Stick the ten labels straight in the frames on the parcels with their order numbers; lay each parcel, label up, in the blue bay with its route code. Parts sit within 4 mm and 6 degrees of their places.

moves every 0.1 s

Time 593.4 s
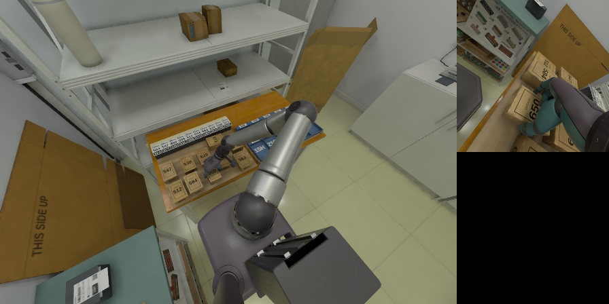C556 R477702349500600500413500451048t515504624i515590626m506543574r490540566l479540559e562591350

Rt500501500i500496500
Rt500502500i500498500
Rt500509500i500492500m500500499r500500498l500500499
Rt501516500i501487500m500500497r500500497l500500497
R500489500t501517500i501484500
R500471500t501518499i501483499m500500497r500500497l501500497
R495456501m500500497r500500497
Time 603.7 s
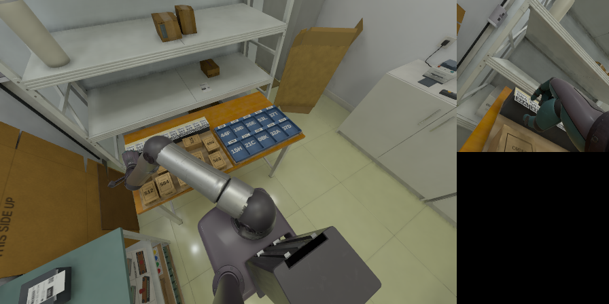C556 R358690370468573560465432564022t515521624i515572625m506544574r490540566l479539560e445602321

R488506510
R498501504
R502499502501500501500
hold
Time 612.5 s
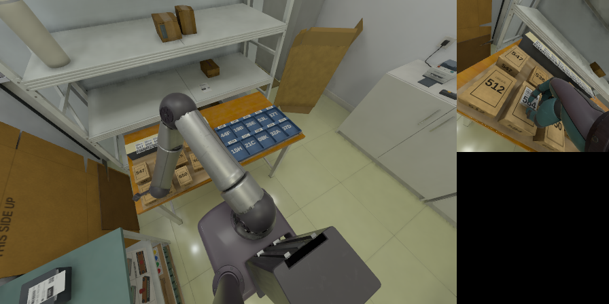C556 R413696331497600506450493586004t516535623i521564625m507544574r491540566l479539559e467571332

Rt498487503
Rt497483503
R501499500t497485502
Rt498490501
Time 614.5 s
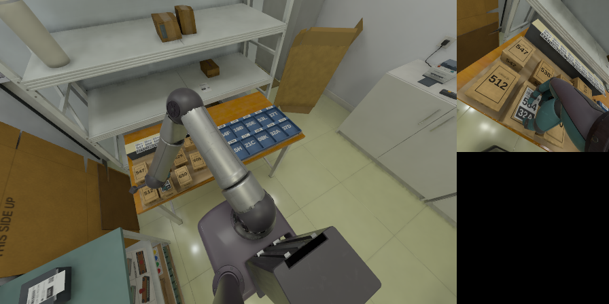C556 R413697330506599489450512586019t514518625i521559624m507544574r491540566l479539559e471569335

Rt498490499i498508499
Rt498487499i497508499
Ri497508499
Ri499509499
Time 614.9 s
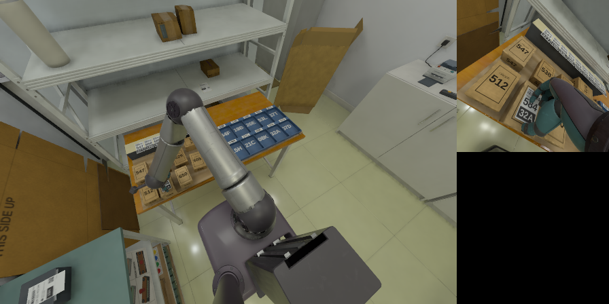C556 R413697330506599489450512586034t512505624i518564621m507544574r491540566l479539559e471569335

Ri501512501
Ri504511503
Ri505505503
Ri504499502
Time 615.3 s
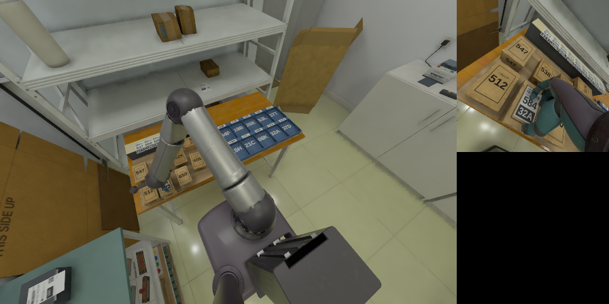C556 R413697330506599489451512586037t512504624i521569622m507544574r491540566l479539559e471569335

Ri502494502
Ri500492501
Ri497492501
Ri496494500
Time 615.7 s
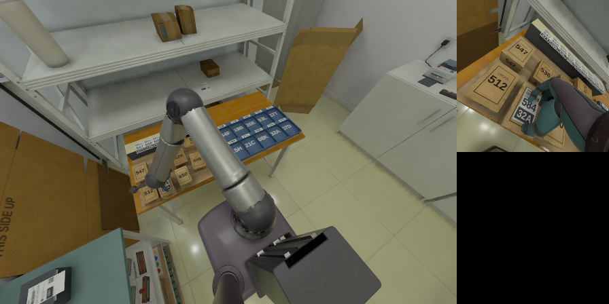C556 R413697331506599489451512586033t512504624i521561623m507544574r491540566l479539559e471569334

Ri496498500
Ri496505499
Rt503505501i496509501
R504496496501500500500t503515501i496510503
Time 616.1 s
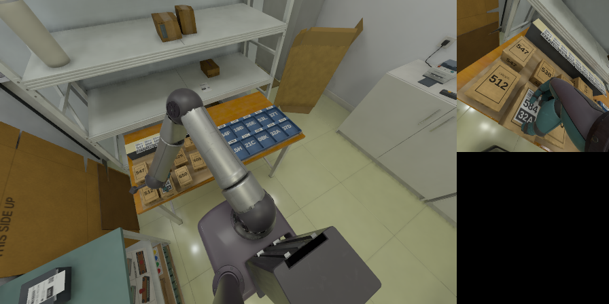C556 R413697330506599489450512586031t513507624i517562622m507544574r491540566l479539559e471569335

R506490492503500501500i498511504
R504490494507500503500t501503500i498507503
R499494501510499506500t500499500i499506501
R496502506510499506500t500504499i499505500
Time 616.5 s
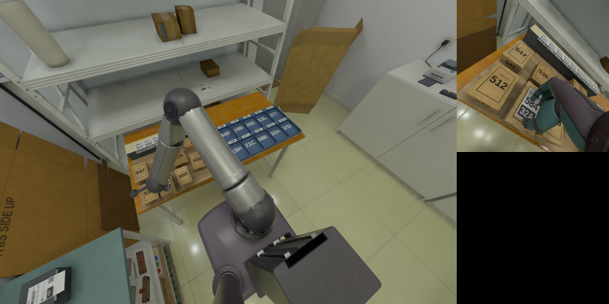C556 R413695330502600497450504586027t515515625i515570625m507544574r491540566l479539559e470568332

R497509507
R499510504i500503500
R500506501t500502500i500501500
R501498499i500501501
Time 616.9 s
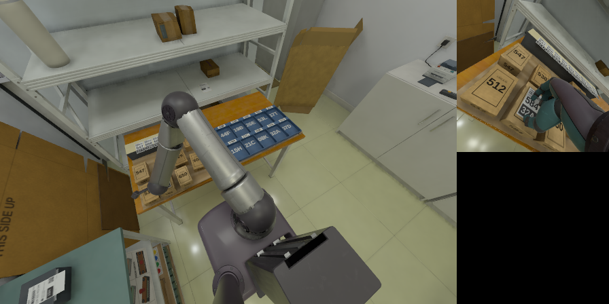C556 R412697331499600501449499586023t515520624i515572625m507544574r491540566l479539559e468570333

R501489500
R501486500t500501501
Rt500501500
R502494499
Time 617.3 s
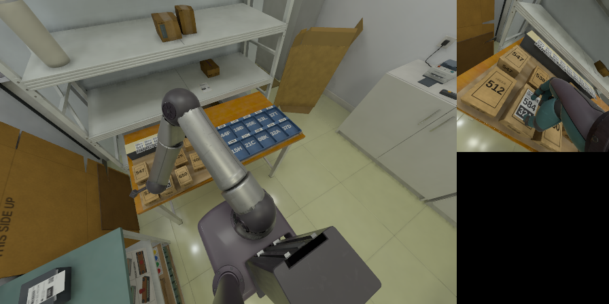C556 R412693331500600501449499586022t515521624i515573626m507544574r491540566l479539559e470567331

Ri500499500
hold
hold
R497493504507501504500
R492487509514501508500
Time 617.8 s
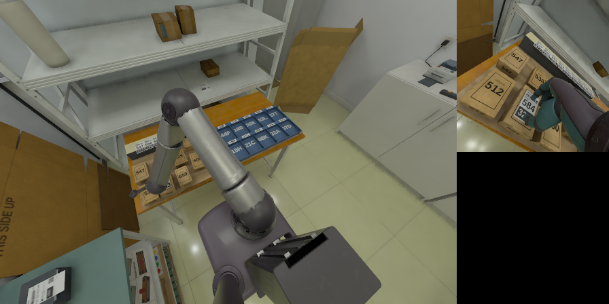C556 R412693331499600502450498586021t515522624i515573626m507544574r491540566l479539559e469567331

R485483514519501511500
R479484519520501512500
R471489529519501511500e482518497
R464494537518501510500
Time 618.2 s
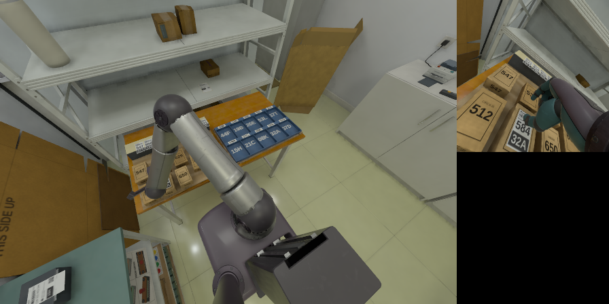C556 R403688340485595526453470583021t515522624i515573626m507544574r491540566l479539559e464569328

R458499544516501509500
R455501546515500509500
R454501547515500508500
R454501547515500508500
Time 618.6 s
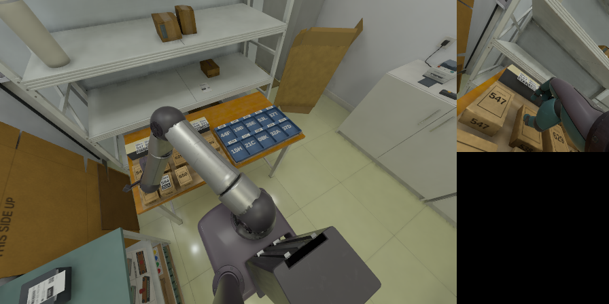C556 R387688356477588542457452576021t515522624i515573626m507544574r491540566l479539559e458579328

R454501547515500508500
R456503547515500509500
R461507544515500509500
R468512540515500509500
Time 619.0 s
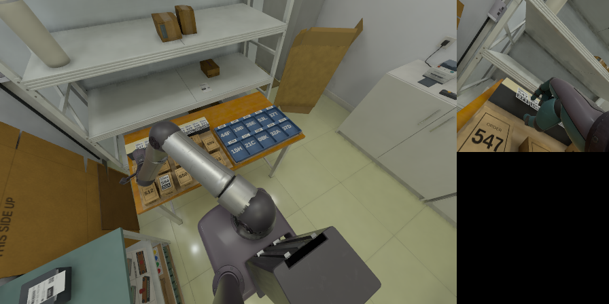C556 R372689372469577556463436567021t515522624i515573626m507544574r491540566l479539559e452593328

R480510527511500506500
hold
hold
hold
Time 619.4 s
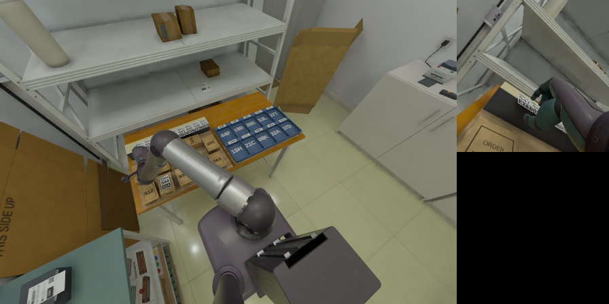C556 R368691378466571562465430562021t515522624i515573626m507544574r491540566l479539559e449602327

R501500500
hold
R499502504t500504500i500493499
R495506511
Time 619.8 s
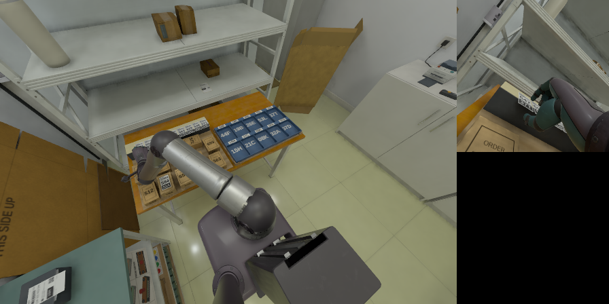C556 R368692378466571562465430562018t515524624i515569625m507544574r491540566l479539559e449603327

R491507517t500504500i500494499
R489505520t500504500i500496500
R491501516500500501500
R496499510t500503500
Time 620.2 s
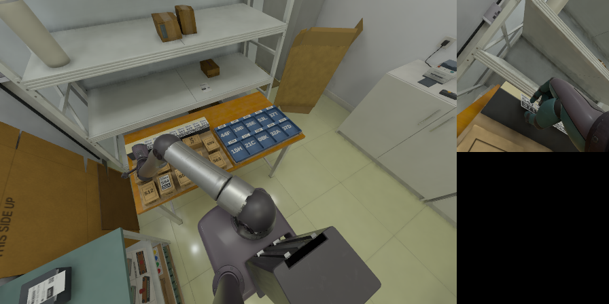C556 R364694384466571562466430562011t515528624i515564625m507544574r491540566l479539559e449608327

Rt501509498i502491498m500500499r500500499
Rt500502500i500499500m499500500r499500500
Rt501510497i502490497m500500499r499500499l500500499
Rt499497501i499504501m500500501r500501500l500500501
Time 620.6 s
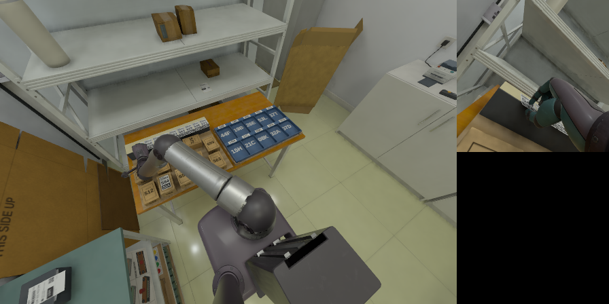C556 R364694385466571562466429562000t516535623i517557624m506544574r490540566l478539559e449608328

Rt499501501i499499501
R501498498r500500501
R502497497t500503501i500497501
R502496496t500505500i500495500
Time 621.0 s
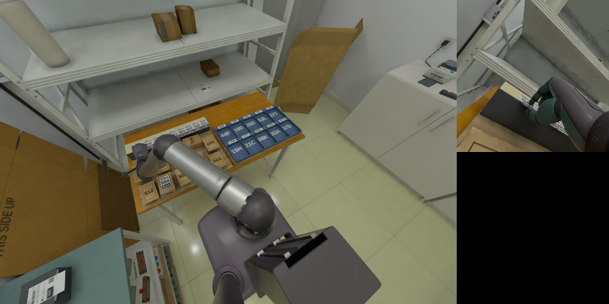C556 R364693384466571562466429562001t515535625i516558626m506544575r490540566l478539560e449608328

R503496497t500505500i501495500
R503496497t500505500i501494500
R503496497t500504500i501495500
Rt500505500
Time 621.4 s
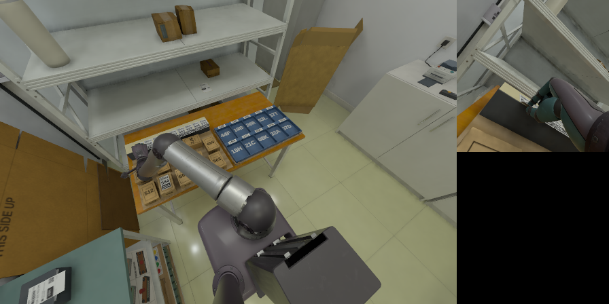C556 R365692384466571562466429562000t515539625i517553626m506544575r490540566l478539560e449607327

Rt500504498i501495498m500500498r500500499l501500499
Rm500500497r500500497l501500497
R501496498m500500497
R501486499t500505498m500500497r500500497l500500497
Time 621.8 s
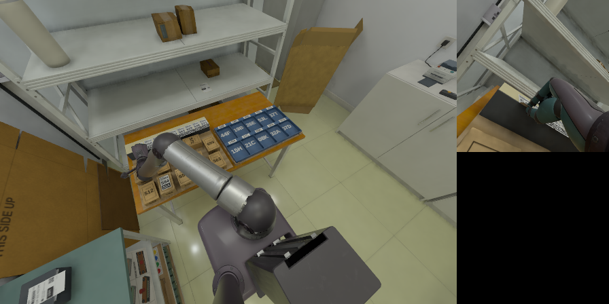C556 R365692383466571562466429562000t515538624i517550625m506544572r490540564l479539557e449606327

R501474500m500500497r500501498
R501465502m500500497r500501498l500501498e508473504
R501462499t501505499r500501498e508472503
R502465491498501500500
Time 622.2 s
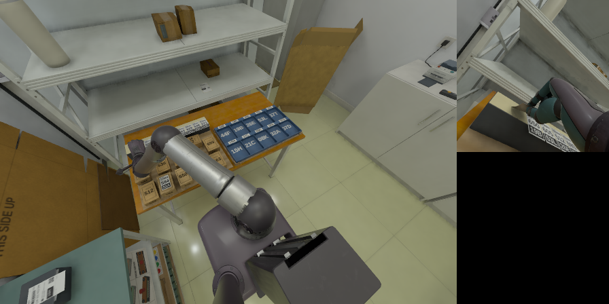C556 R364681383466571562466429562000t515538624i517550625m506544568r490541561l479540555e451598328

R504470479496502499500
R507481463494503499500
R510492450492504499500
R512500443490504499500
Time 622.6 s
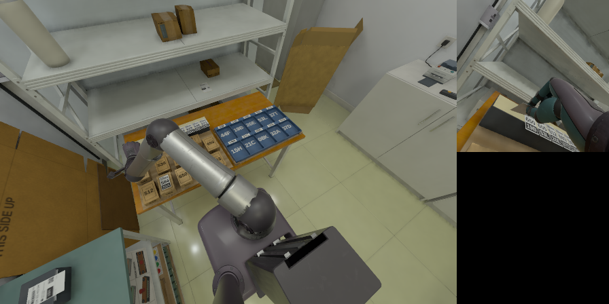C556 R367675371468575557468434568000t515538625i517550625m506544568r490541561l479540555e452588326

R512504442490504498500
R510512448491504498500
R509519458493503499500
R506517474
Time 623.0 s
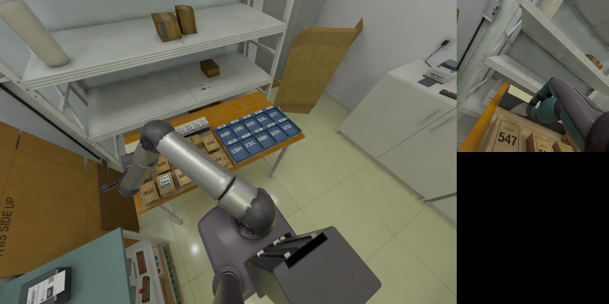C556 R370680354472581551469442575000t515538625i517550625m506544568r490541561l479540555e450586322

R504510488498501500500
hold
hold
R501499499
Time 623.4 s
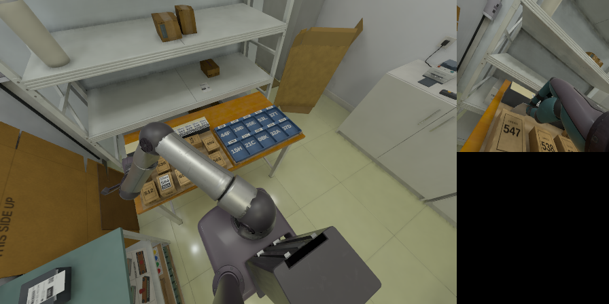C556 R370682353472582550470443576000t515538625i517550625m506544568r490541561l479540555e449587321

hold
R501503500499502500500
R501510501497504501500
R503516498496505502500
R506520492497504502500t502505498i500500499
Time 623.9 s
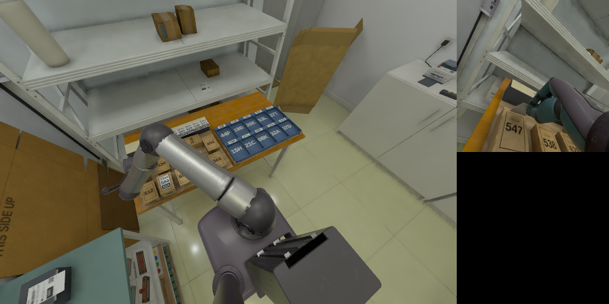C556 R370684353473583550472444578000t515538625i517550625m506544568r490541561l479540555e449589321

R509522487
R509522486
R507520489498500499500
R505517494495500497500
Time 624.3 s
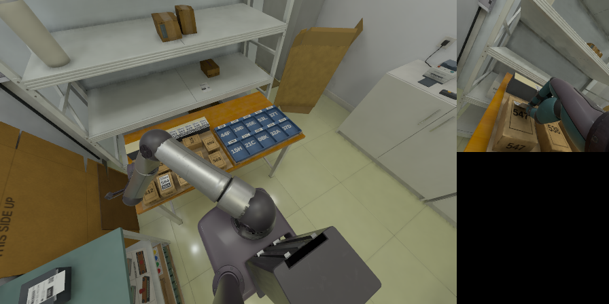C556 R373692349473583548475446580000t516538624i517550625m506544568r490541561l479540555e447594320

R503513498490500494500
R501509502485500492500
R499505504481500490500
R498502505479500489500
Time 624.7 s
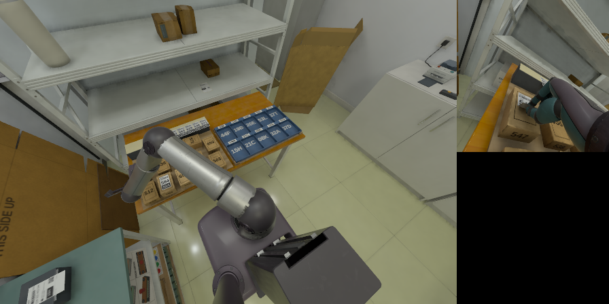C556 R373697348481592535471460587000t516538624i517550625m506544568r490541561l479540555e449593324

R498501506479500489500
R497499506479500489500e515501521
R498499505483500491500
R499499503489500495500
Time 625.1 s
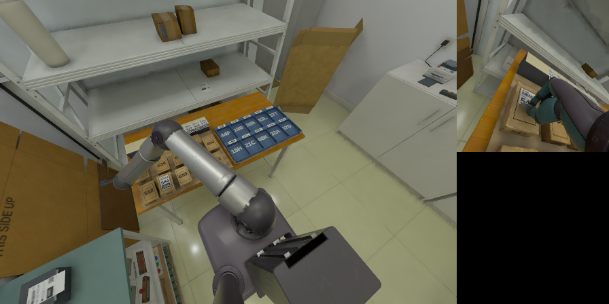C556 R372697349494599513468486594000t516538624i517550625m506544568r490541561l479540555e454593330

hold
hold
hold
hold
R501499499501491499500t501503499
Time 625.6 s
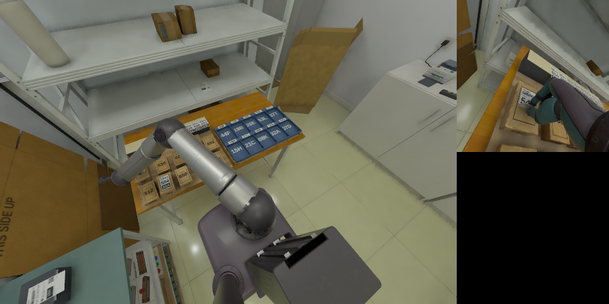C556 R372697349495600509468490594000t515538624i517550625m506544568r490541561l479540555e455593331

R500499499501484499500t499500500
R500500500501485499500t500498500i500502501
R500501500500490499500t500496500i499505502
R500502501499496499500t500491500i498514501m500500502r500500501l500500501
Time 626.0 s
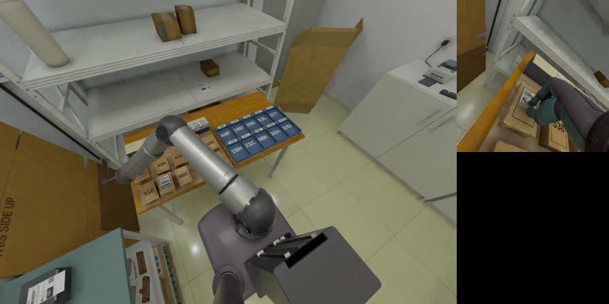C556 R372697349495599509454490588000t515536624i517551626m506544568r490541561l479540555e456591333

Rt500489500i498513500m500500504r500500502l500499502
R501502502498500499500t501489500i499508499m500500504l500499503
R501501501498500499500t501493500r500500502
Rt501496500i500499500m500500502r500500502
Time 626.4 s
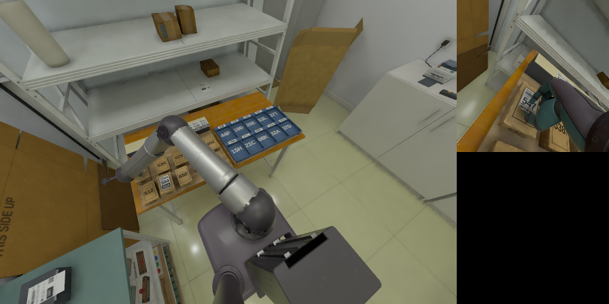C556 R372698350496600507452492588013t515525624i516562625m507544572r490541563l478539557e457592334

R501499500499500500500t500498500r500500502l501500502
Rt500499500r500500502
Rt500501500
Rr500499501
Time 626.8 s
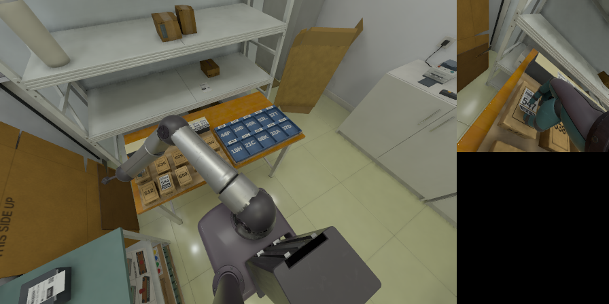C556 R372699350497600506452493588014t516523624i516561625m507544574r490541565l479539560e457592334

Rt500502501
Rt499506501i504502500
Rt500511500
Rt500514499i504502500
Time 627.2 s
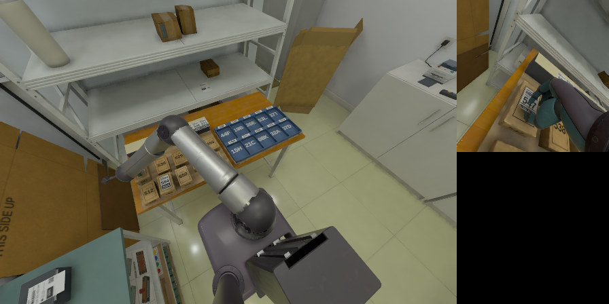C556 R372698350497600506452493588010t515528625i519562625m507544574r490540566l479539560e457592334

Rt501513498i502501500
Rt500506499
Rt500497499
Rt498487500
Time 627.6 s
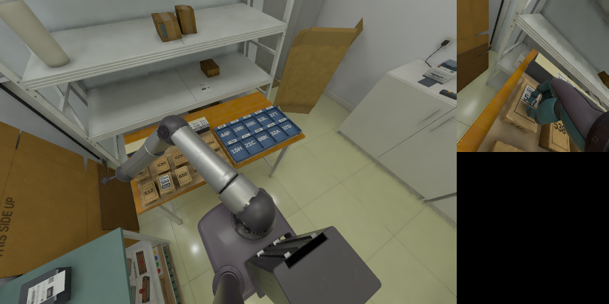C556 R372698350497600506453493588000t516538623i521563625m507544574r490540566l479539560e457592334

Rt497480500
R501498499t497477500
Rt498481500
Rt500492501
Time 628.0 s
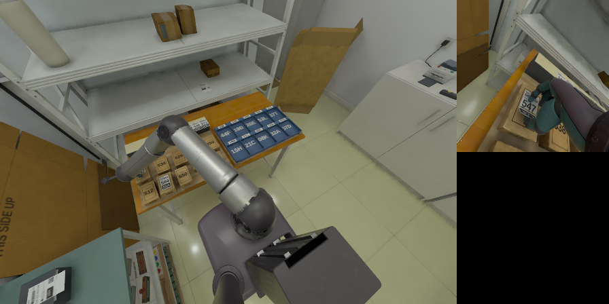C556 R372698350497600506453493588024t512514624i521563625m507544574r490540566l479539560e457592334

Rt502509502
Rt503517502
Rt504520501
Rt505524498
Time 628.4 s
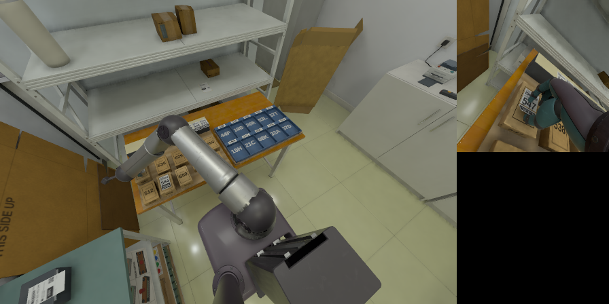C556 R372698350497600506452493588013t515526626i521563625m507544574r490540566l479539560e457592334

R501500500499500499500t505526494
R502500500494500497500t504519493
R502501499489500495500t501503495
R501501500487500493500t498487499
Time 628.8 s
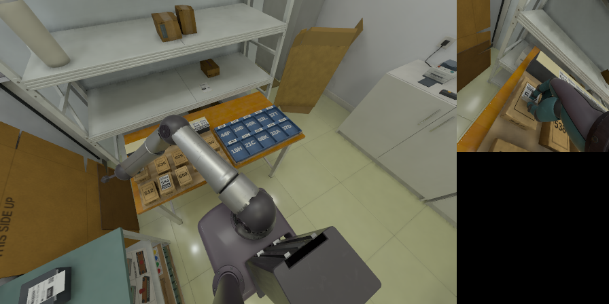C556 R372699350500600501453499588000t519548620i521563625m507544574r490540566l479539560e458593335

R501502500487500494500t496482501
R501503499t494473503i501503501
R501502499495500498500t493468503i502508503
Rt493475502i502514504
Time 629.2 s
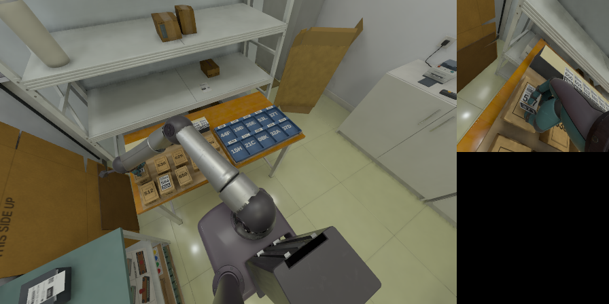C556 R372699349505599489453512587014t515522623i521557624m507544574r490540566l479539560e459596338

Rt496490502i502518504
Rt501512501i501518503
Rt502510501i501516502
Rt500492499
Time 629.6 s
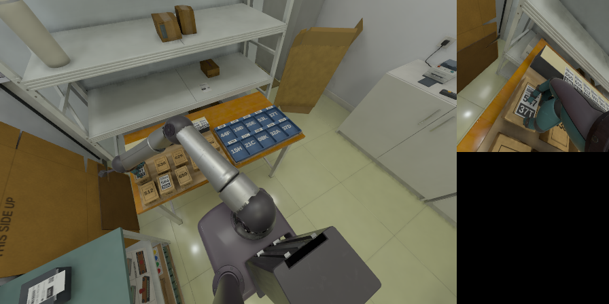C556 R371698349505599489453513587020t513518625i521563625m507544574r490540566l479539560e459596338

Ri501514501
Ri501512501
Ri501511502
Ri501506502
Ri500501502
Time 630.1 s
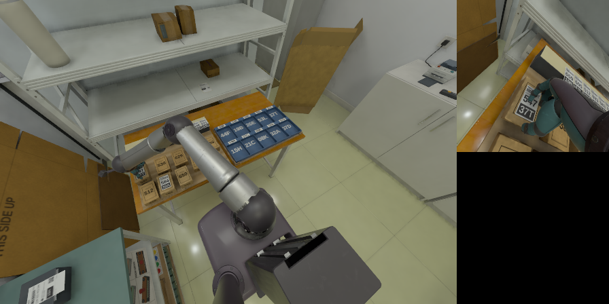C556 R371699349505599489453512587035t512505624i522565625m507544574r490540566l479539560e459596338

Ri500498501
Ri499496501
hold
hold
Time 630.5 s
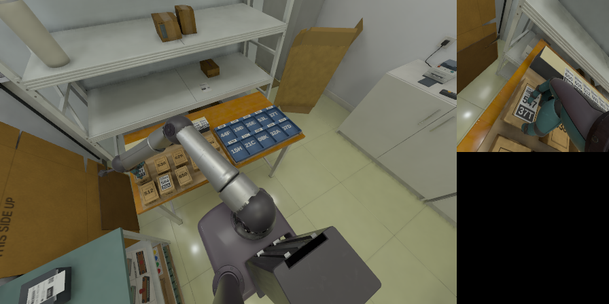C556 R371698349505599489453512587033t512504624i521561626m507544574r490540566l479539560e459596338

Ri499500500
Ri500502499
Ri501507499
Ri502508499
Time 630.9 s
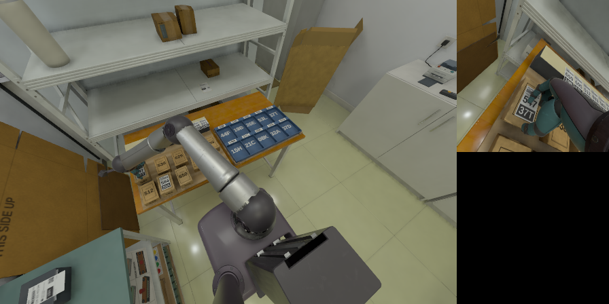C556 R371699349505599489453512587034t512504624i521562624m507544574r490540566l479539560e459596338

R503501499501499499500t504511501i495510501
R502495497503496500500t503515501i493509502
R501491498505494502500t503514500i494508502
R498493503508495505500t501507499i498499500
